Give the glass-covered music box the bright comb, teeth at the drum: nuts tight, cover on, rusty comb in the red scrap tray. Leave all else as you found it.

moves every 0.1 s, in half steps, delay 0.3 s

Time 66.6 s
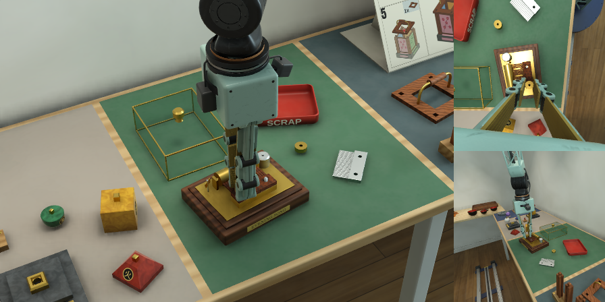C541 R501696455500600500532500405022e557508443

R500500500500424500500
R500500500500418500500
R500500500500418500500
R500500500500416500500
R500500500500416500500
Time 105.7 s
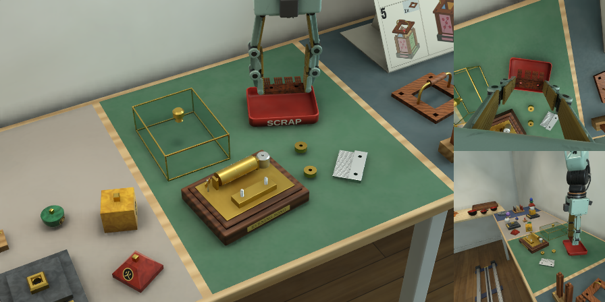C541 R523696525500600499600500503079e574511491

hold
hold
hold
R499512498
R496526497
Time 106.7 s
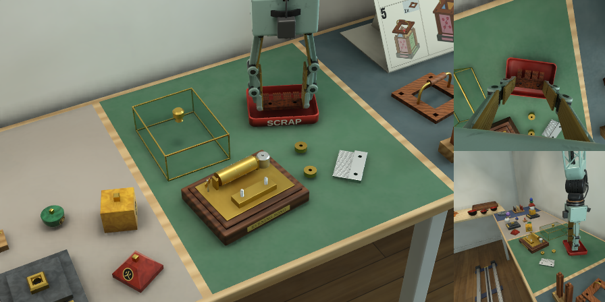C541 R523706525501600500600499503079e570517492

R500502500500500500511
hold
hold
hold
hold
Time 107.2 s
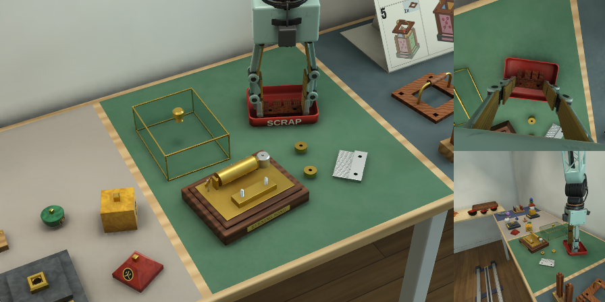C541 R523709525500600500600500503082e568520494

hold
R500486500
R500468500
R504444495500496500500
R510434488500490500500
R520444474500478500500
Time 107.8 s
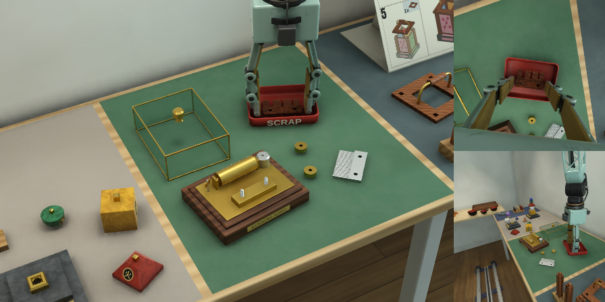C541 R523707525500600500600500503090e568519494

R532466457499466498503
R547488438499448498500
R560496420499434498500
R569498411499428498500
R570500408499424498500
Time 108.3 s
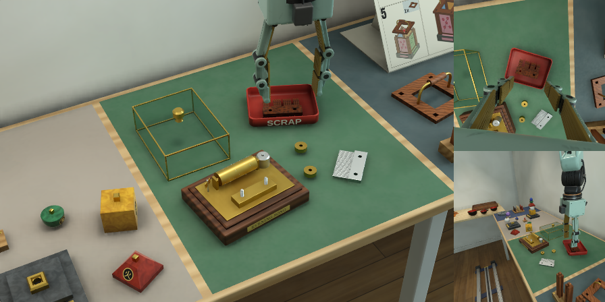C541 R528695518499600500597501523092e576508487

R570500410498424496500
R568500413498428496500
R557502423498438496500
R547506438496450497500
R531520459496466497500
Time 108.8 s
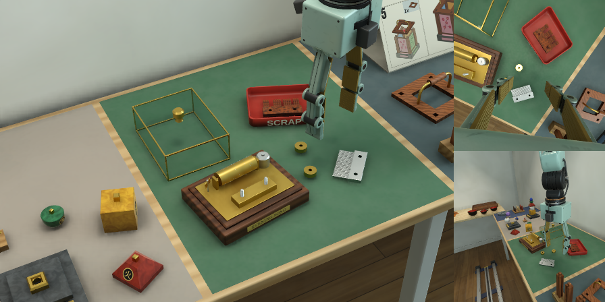C541 R545694495499600501561500579093e579499476

R519532479498480496500
R507532492498492496500
R503522496
R502510499497500499500
hold
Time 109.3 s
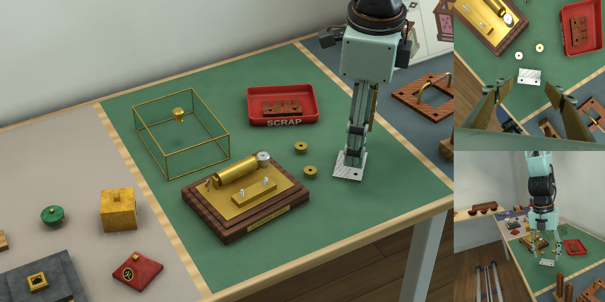C541 R554699483499600501530499595093e577498470

R500500500
hold
hold
hold
R498512501
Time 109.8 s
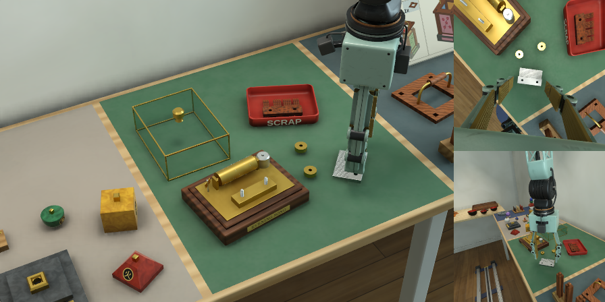C541 R555701482500600500530500595093e575501472

R499526503
R499536503
R501536502500502500500
R500528500
R500518500
R500506500
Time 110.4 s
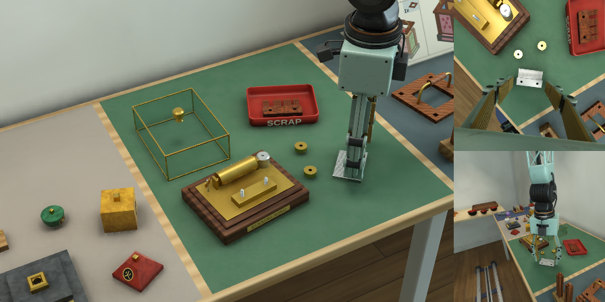C541 R555706483500600500530500595093e571505474

R500502500
hold
R500500500500500500460
R500500500500500500460
R500500500500500500460
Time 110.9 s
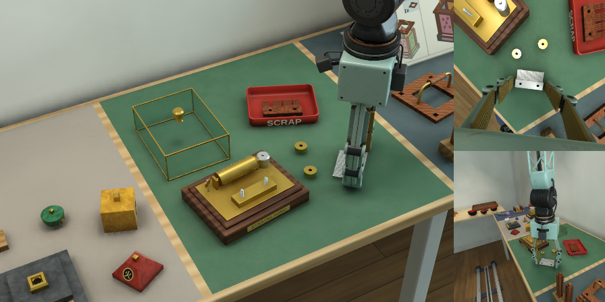C541 R555710483500600500531500595093e568508476

R500500500500500500460
R500500500500500500490
R500500500500500500490
R500500500500500500490
hold
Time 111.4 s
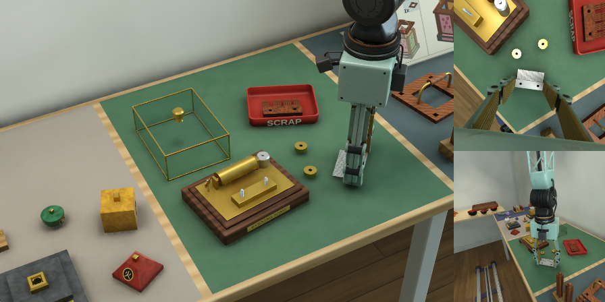C541 R555710483500600500531500595079e568508476

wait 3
R500486500
R500470500
R500440500
R496418497
R485406492500506500500
R467414483500514500500
R442440471499522498500
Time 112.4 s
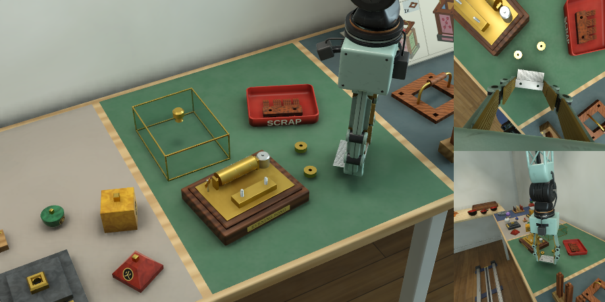C541 R554701483499600500531500595079e573503473

R423466459499530498500
R405488452500536500500
R399496448498538501500
R397500448499538503500
R399502448497538504500
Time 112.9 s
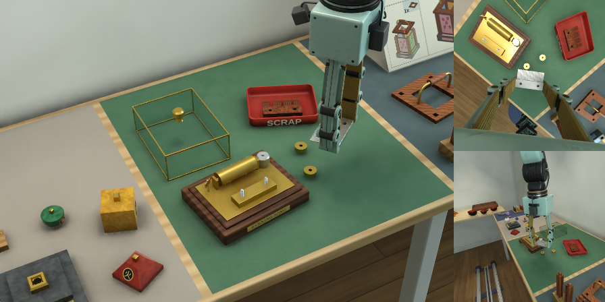C541 R541685476501600501549499587079e582490460

R407500451498536505500
R420502458498532505500
R435508466498526505500
R450516474498520505500
R469526484498512505500
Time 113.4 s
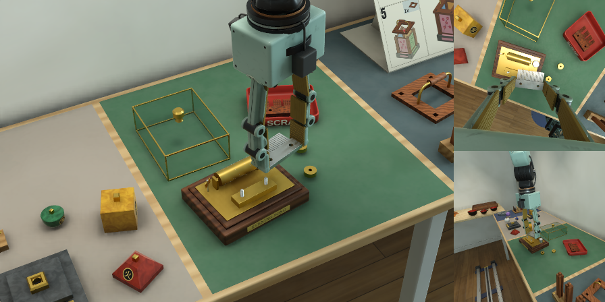C541 R515684463502600501575498566079e570496448

R486530494
R496524500
R500516500498500501500
hold
hold
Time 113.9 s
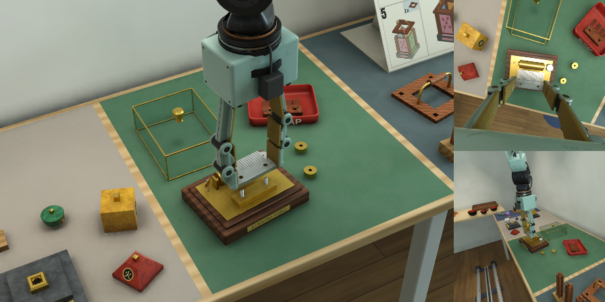C541 R506690459500600500583500556079e563502445

hold
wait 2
R502506499
R503514501500498500500
R502520499
R502520499
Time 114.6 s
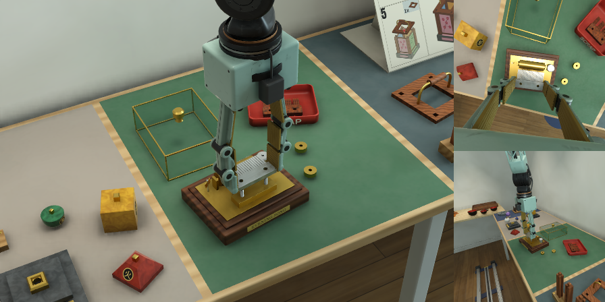C541 R506691458500600500583500556079e562504446

R500520500
R500518500
R500514500
R500510500
hold
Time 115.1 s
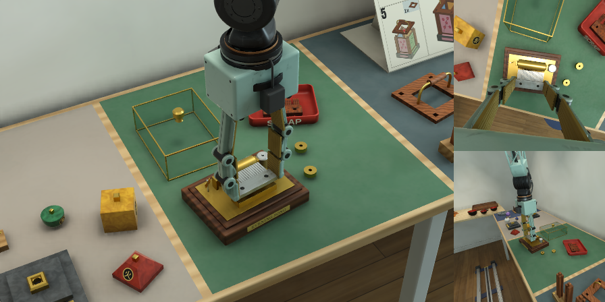C541 R506696458500600500582500557079e559507446

hold
R500502500500500500511
hold
hold
hold
hold
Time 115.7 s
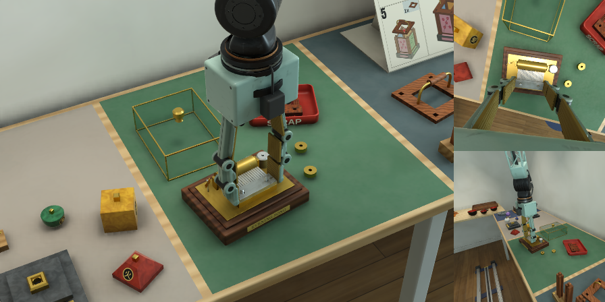C541 R506698458500600500582500557079e558508447

hold
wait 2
R500486500
R500470500
R503454501500498500500
R506452504500492500460
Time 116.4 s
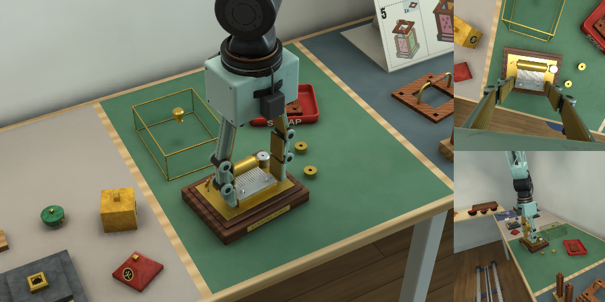C541 R506698458500600500582500557090e558508447

R515466512500476500460
R526484520500460500460
R537500528499444498460
R545500535501432497460
R549500538502426499472
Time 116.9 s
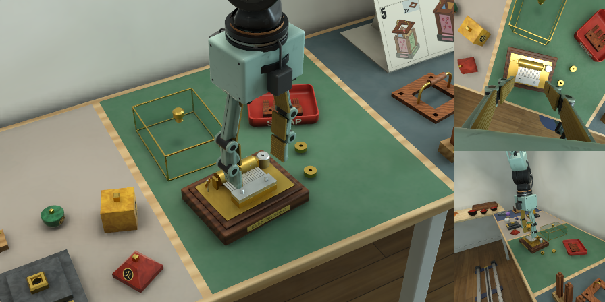C541 R509688460499600500575501566081e565501446

R546500537500426500500
R548500536501426497500
R548500536501426497500
R548500536502426499500
R546500537502428499500
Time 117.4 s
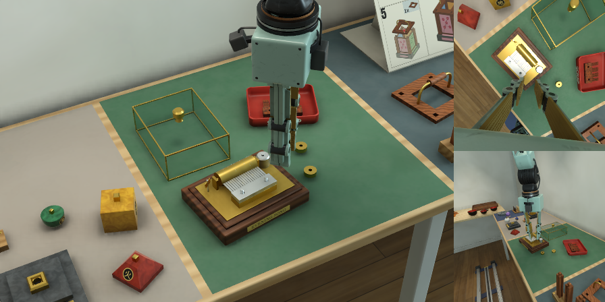C541 R520688469499600499521501598032e570498453

R537508528502436499500
R525518518501446497500
R514540509501450497500
R504554503502450499500
R500556500502456499500
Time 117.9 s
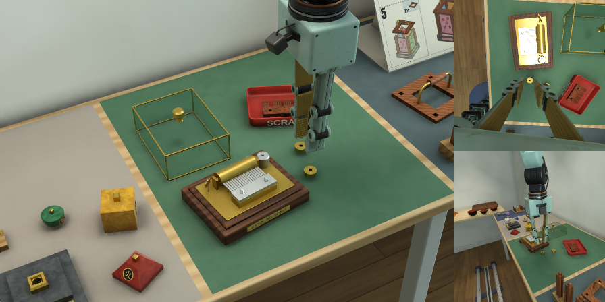C541 R532689477499600499460500591032e575496460

R500544500502464499500
R500528500500476500500
R500516500501486502500
R500508500
R502502499500498500500
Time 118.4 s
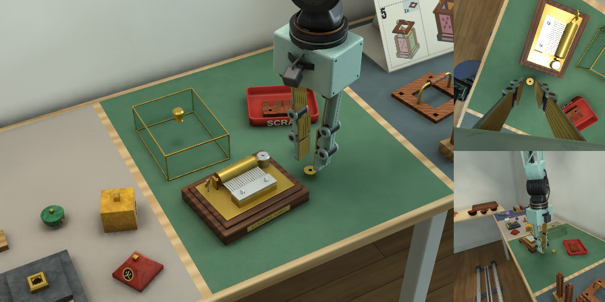C541 R533702478501600500427501569032e567504464

R500500500
hold
hold
R498510501
R498518501
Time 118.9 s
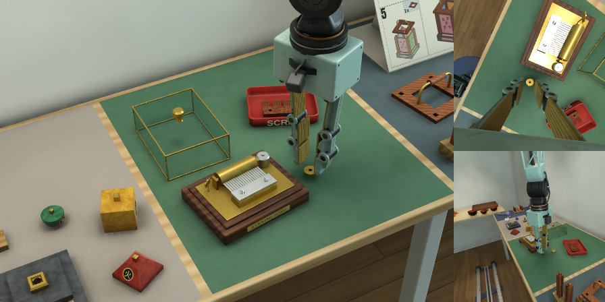C541 R533703478500600500424500565032e566506465

R499526503
R501524502
R500520500
R500514500
hold
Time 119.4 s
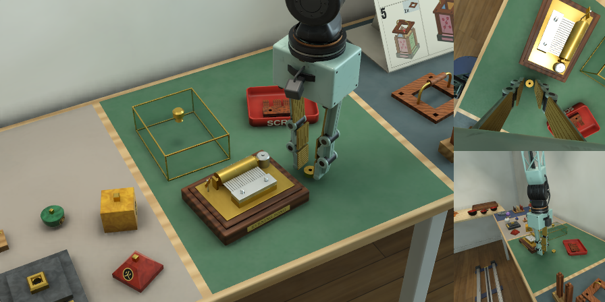C541 R533707478500600500424501565032e563509466

hold
R500498500500500500468
hold
hold
hold
hold
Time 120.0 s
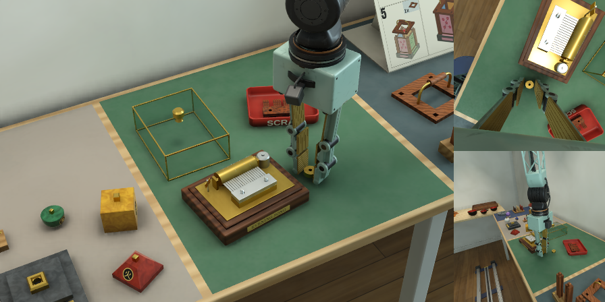C541 R533709478500600500424500565032e561511467

hold
hold
hold
hold
hold
R500490500500496500500
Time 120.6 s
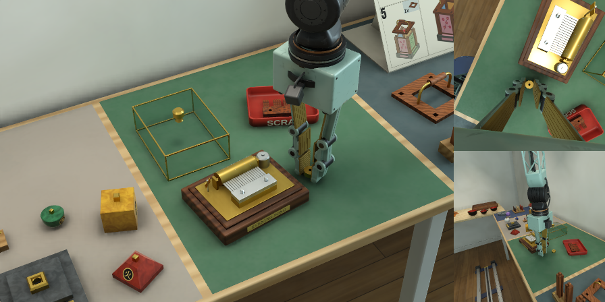C541 R533709478500600500424500565022e561511467

R500474500501490502500
R500448500500480500500
R499430498500470500500
R490416494499460498500
R481416485499450498500
R462436470501438497500
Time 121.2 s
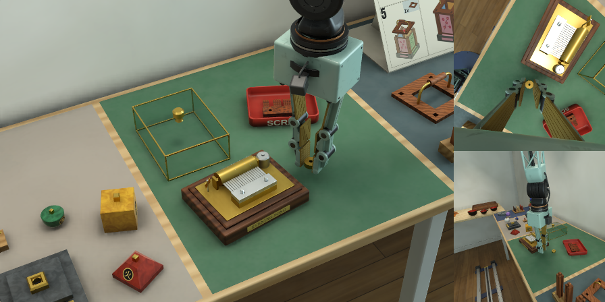C541 R533702479499600500418499557022e565507465

R447464458500432500500
R431488450500428500500
R427498445500426500500
R425500442498426501500
R428500443496430502500
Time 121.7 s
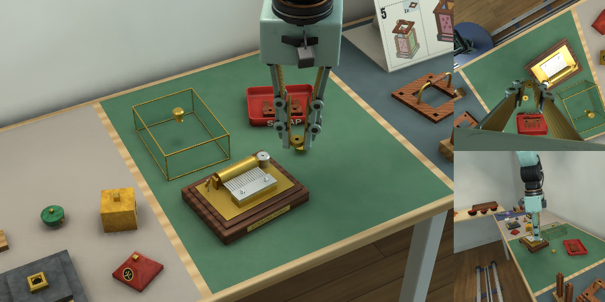C541 R524686472500600501400500508022e574495455

R434500451497438504500
R446504460497448504500
R463508472497458504500
R477516482497466504500
R489522492497474504500
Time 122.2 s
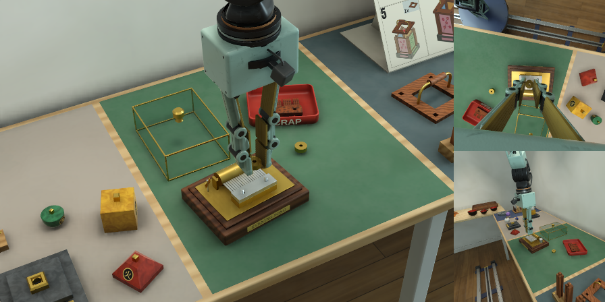C541 R505686458502600501415502448022e565500445

R497520499499480503500
R500514500500486500500
R500508500500492500500
R500506500
hold
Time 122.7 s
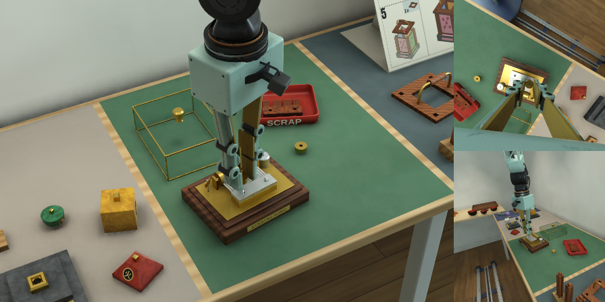C541 R501690455500600500432500427022e561504443

hold
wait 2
R500504500
R501510497
R501516497
R502516499
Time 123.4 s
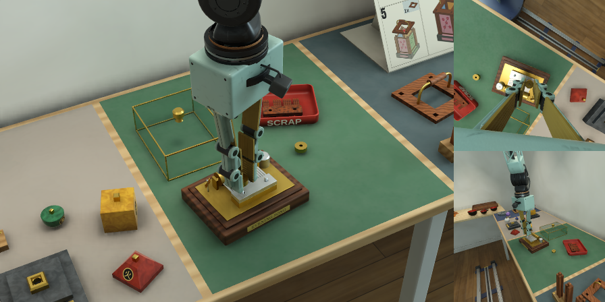C541 R501691455500600500433500425022e560505443

R500512500
R500508500
hold
hold
R500502500500522500500
